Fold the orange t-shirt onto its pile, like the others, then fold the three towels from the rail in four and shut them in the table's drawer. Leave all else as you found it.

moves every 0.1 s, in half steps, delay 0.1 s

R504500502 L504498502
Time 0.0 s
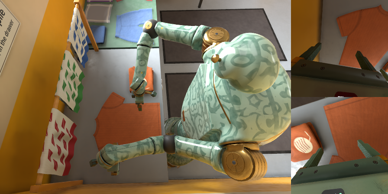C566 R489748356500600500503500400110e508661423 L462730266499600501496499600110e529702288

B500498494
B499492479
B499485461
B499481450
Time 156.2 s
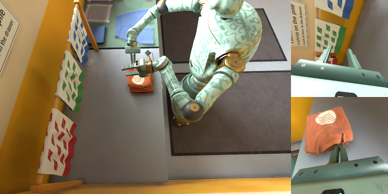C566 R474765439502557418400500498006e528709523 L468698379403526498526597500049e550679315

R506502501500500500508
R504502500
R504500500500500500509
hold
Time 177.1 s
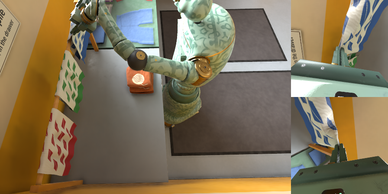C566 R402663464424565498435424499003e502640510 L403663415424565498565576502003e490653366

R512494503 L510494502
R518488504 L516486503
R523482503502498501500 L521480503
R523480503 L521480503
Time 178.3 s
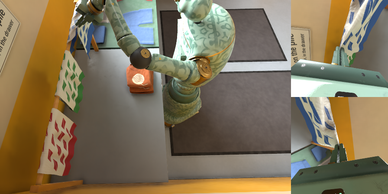C566 R415649465423564498436423498003e510631515 L416649415424565498565576502003e494643363

R535468504 L535468504
R535468504 L535466504
R535468504 L533466504
R533468504 L533466504
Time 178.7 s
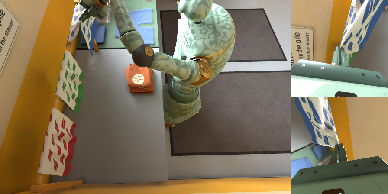C566 R422642465424564498436424498003e515628516 L423641416424565498565576502003e497639362

R533468504 L535468504
R535468504 L533468504
R535468504 L533468504
R533470504 L533470506
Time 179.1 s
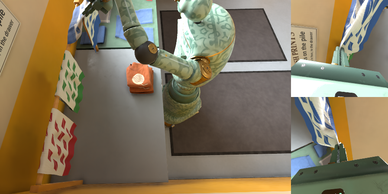C566 R428634465424564498436424498003e519624517 L430634416424565498565576502003e500634362

R530472502 L531470505
R529474504 L529472504
R527476503 L527474503
R527476503 L526476505
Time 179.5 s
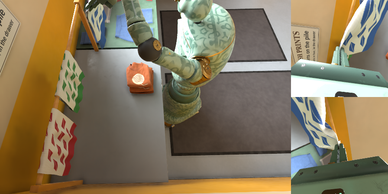C566 R434628465424564498436424498003e523621517 L436628416424565498565576502003e503630362

R524478504 L524478504
R522482505 L523480503501500503500
R520484504 L521482503
R518486504 L516486503500500500500
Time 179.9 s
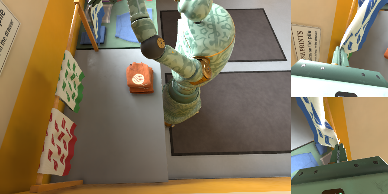C566 R438623465424564498436424498003e526619517 L440623416423564498564577502003e506627362

R512492503 L510492502
hold
L503500503
hold
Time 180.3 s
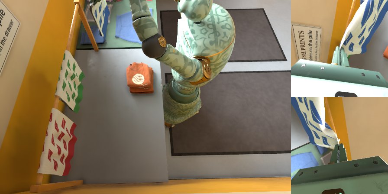C566 R439622465424565498435424498003e526619517 L441622416424564498564577502003e507626363

hold
hold
hold
hold
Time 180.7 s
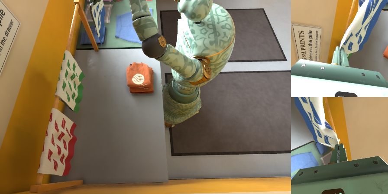C566 R439622465424565498436424498003e526619517 L441622416423564498564577502003e507626363

hold
hold
hold
hold
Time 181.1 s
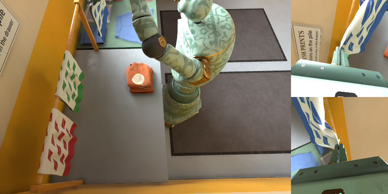C566 R439622465424565498435424498003e526619517 L441622416423564498564577502003e507626363

hold
hold
hold
hold
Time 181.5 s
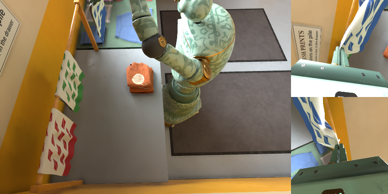C566 R439622465424565498435424498003e526619517 L441622416423564498564577502003e507626363

hold
hold
hold
hold
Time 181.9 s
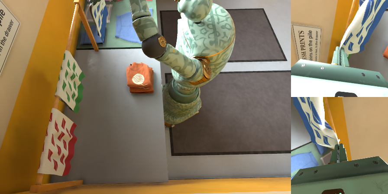C566 R439622465424565498436424498003e526619517 L441622416423564498564577502003e507626363

hold
hold
hold
hold
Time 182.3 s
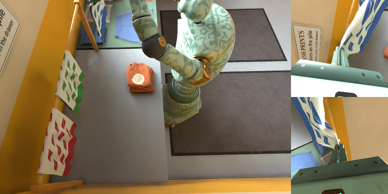C566 R439622465424565498435424498003e526619517 L441622416423564498564577502003e507626363

hold
hold
hold
hold
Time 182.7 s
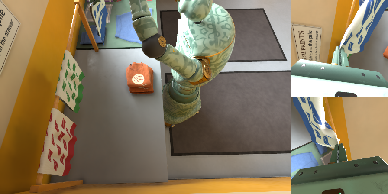C566 R439622465424565498436424498003e526619517 L441622416423564498564577502003e507626363

hold
hold
hold
hold
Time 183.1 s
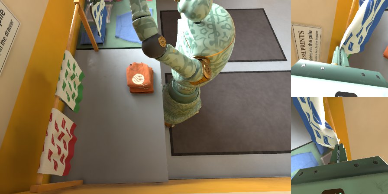C566 R439622465424565498436424498003e526619517 L441622416423564498564577502003e507626363

hold
hold
hold
B497502501
B492506502
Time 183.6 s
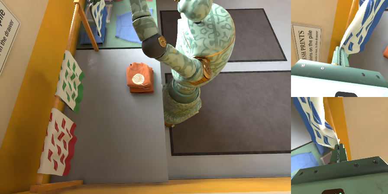C566 R439622465424565498435424498003e527619517 L441622416424564498564576502003e507626362

R506500501501500503500 B486512504
B481517506
B477522507
B473527508
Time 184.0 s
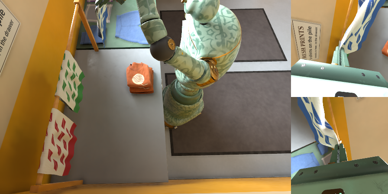C566 R448622456423564497436423497003e533619507 L450622407423564496564577503003e516627353

B469530509
B465532510
B463534510
B461535511
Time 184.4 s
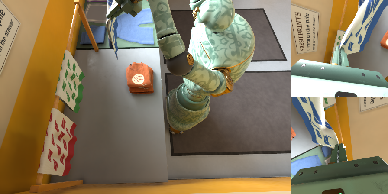C566 R462622438423564494436423495003e545619492 L465622389424564494564577505003e533627337

B461535512
B461534512
B463533511
B465531510
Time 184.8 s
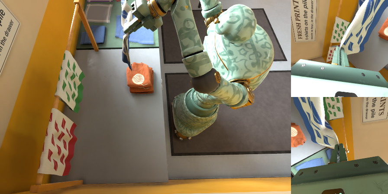C566 R480622416423564491437423492003e559619475 L486622367424564491564577507003e553627320

B469528509
B474523508
B479519507
B484514505
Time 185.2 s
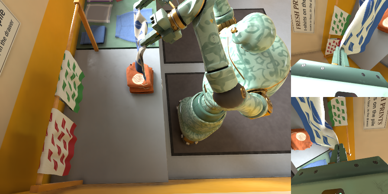C566 R490622405424564490437423491003e570619464 L497622356424564490564577509003e567627309

B490509503
hold
hold
hold
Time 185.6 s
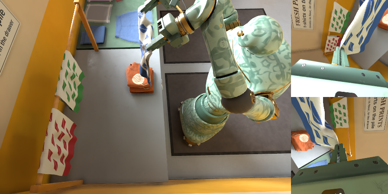C566 R492622402424564489437423491003e572619462 L499622353424564489564577509003e570627306

hold
R499512493 L499512493
R492524488 L490524487
R482534486499502502500 L481534483499502502500
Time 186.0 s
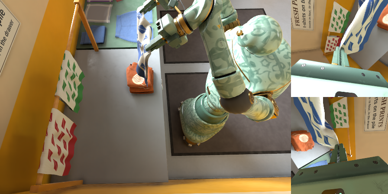C566 R491624401424564489437423491003e571619462 L498624353424564489563577509003e569628305

R480538485 L477538483
R483542484501502503500 L479540482501502503500
R482542481 L480542480
R478546480499502502500 L477546479499502502500
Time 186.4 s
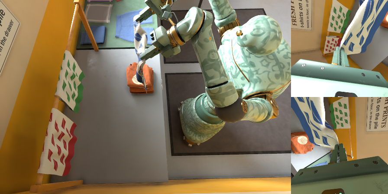C566 R487633398423563491438422491003e567622460 L493632349423563490562578508003e566634299

R477550479 L470552478499502502500
R475554478499502502500 L469554476499502502500
R473554477500502504500 L472554475499502502500
R474556475 L470556474500502504500
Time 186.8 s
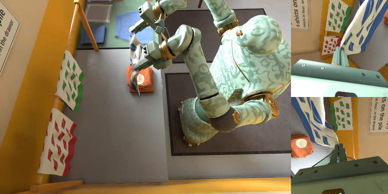C566 R481644393421561492439421493003e562626458 L487644344422562491562579507003e563642293

R474558475499502502500 L468558473500502504500
R471560476499502502500 L466560472
R470562474498502504500 L466562472499502502500
R471564472498502504500 L466564472500504504500
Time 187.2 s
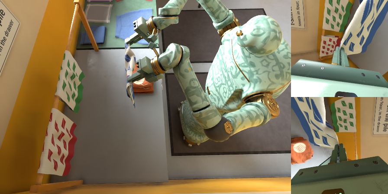C566 R473658387420559492441420494003e556631453 L478658337420560492560580506003e560652287

R470564474500502504500 L465564470
R470562474501502503500 L465562470498502504500
R470562474499504502500 L466562472498502504500
R470562474498502504500 L466562472
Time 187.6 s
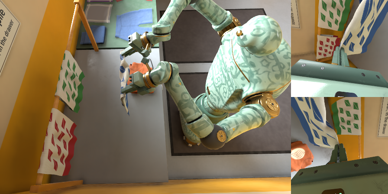C566 R466672381419558494442419496003e550637447 L470672331419558494558581504003e559662282

R470562474500502504500 L467562470501502503500
R472560475 L466562472500504504500
R472558475498502504500 L468560473
R474556475498502504500 L470558474498502504500
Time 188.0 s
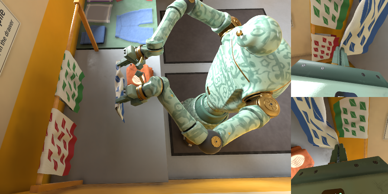C566 R460683376418556495444417496003e545645439 L463683325418557495557582504003e559671280

R475556478 L469554476498502504500
R475552478499502502500 L472552475501502503500
R477550479498504504500 L475550478501502503500
R478546480 L477546479498502504500
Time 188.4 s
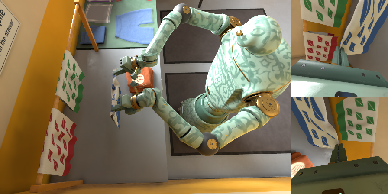C566 R455694371417555497445417498003e541654432 L457694320417555496555583503003e559678279

R479544482 L477544479498502504500
R482540486501502503500 L479540482
R485536485 L480536485501502503500
R487532485 L482534486
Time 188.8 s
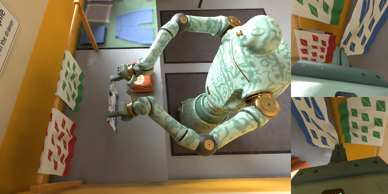C566 R450703367416554498446416498003e540661425 L452703316416554497554584502003e559683279

R488528488499500502500 L486528487
R494518493 L494516493
R498506499
R502500501499500502500 L502500501
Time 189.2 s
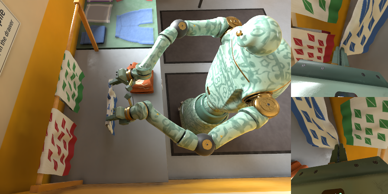C566 R448707366416554498446416498003e540665422 L450707314415553498553585502003e559685280

hold
hold
hold
hold
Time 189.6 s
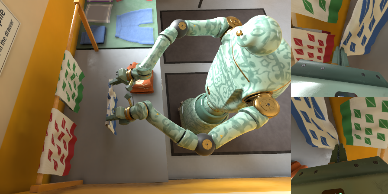C566 R448707366415553498447415499003e540665422 L449707314415553498553585502003e558685280

R501500498 L503500499
R500500496 L501500498
L501500498
hold
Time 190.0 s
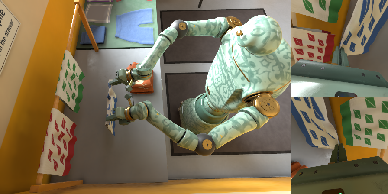C566 R448707365415553498447415499003e540665421 L449707314415553498553585502003e559685280

hold
hold
hold
hold
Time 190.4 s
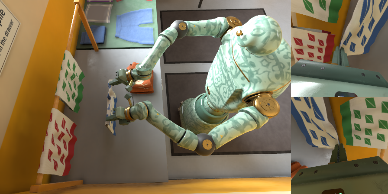C566 R448707365415553498447415499003e540665421 L449707314415553498553585502003e559685280

hold
hold
R504512502 L507512499
R508524501501500498500 L512522499498500499500e507498490
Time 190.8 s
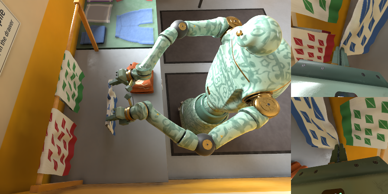C566 R448708365415553498447415499003e540665422 L450707314415553498553585502003e559685279

R510530502 L514528497
R510530502501500498500 L516528498501500498500
R513534501499500497500 L520530500501502498500
R517534501499500497500 L522530499499502497500
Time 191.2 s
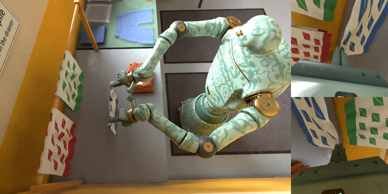C566 R450714365416555498445416499003e539668422 L453713314416554498554584501003e561687277

R519534502502500496500 L525530498499500497500
R521532503502500496500 L528530501500500496500
R528530501500502496500 L532530501500500496500
R534530502500502496500 L537528501500500496500
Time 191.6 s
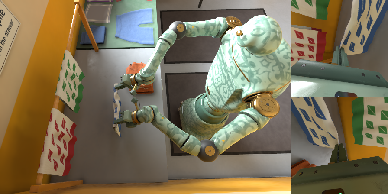C566 R455721366418557498443418498003e539669424 L459719313418557498557582501003e563690273

R540528502500500496500 L541528501501500494500
R542528503501500494500 L543530501501500494500
R545528502501500494500 L545532502501500494500
R548530501501500494500 L545534502501500494500
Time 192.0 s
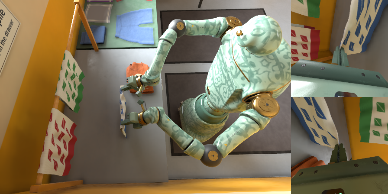C566 R465728366420560498440420498003e538668427 L469726314420560498560580501003e567692268

R548534501501500494500 L543536501501500494500
R545538502501500494500 L541536501501500494500
R542540503501500494500 L541540501499500493500
R540542502501500492500 L542542503499500493500
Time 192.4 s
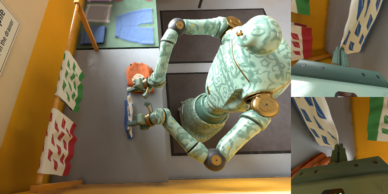C566 R473734366423564498436423498003e538668428 L477733314423564498564577501003e571695265

R540542502500500491500 L543542501501500492500
R541542501499500493500 L541542501501500492500
R543544501501500494500 L541544501499500493500e514504489
R543546501501500492500 L540546502499500493500
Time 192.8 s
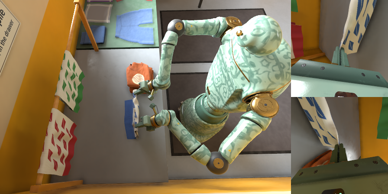C566 R484745366427568498432427498003e538671428 L487743314427568498568573501003e575698262

R540544502501500492500 L540544502501500492500
R540542502501500494500 L541544501501500492500
R543542501501500494500 L541542501501500494500
R541540501500500491500 L541542501500500491500
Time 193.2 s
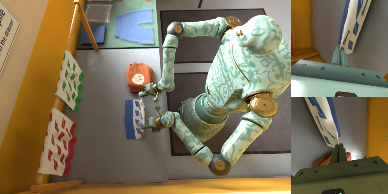C566 R491752367430571498429430498003e538674428 L495751314430572498572570502003e578701260

R540538502500500491500 L541542501500500491500
R540538502500502491500 L539542502500500491500
R539538500501500492500 L536538503501500492500
R537536501501500492500 L537538501501500492500
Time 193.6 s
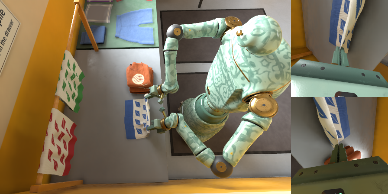C566 R500760367435576498424435498003e537678427 L503760314435576498576565502003e581703259

R537534501501500492500 L537536501499500493500
R537532501500500491500 L534534502499500493500
R536530503500500491500 L532530501501500494500
R533528504501500494500 L532530501501500494500
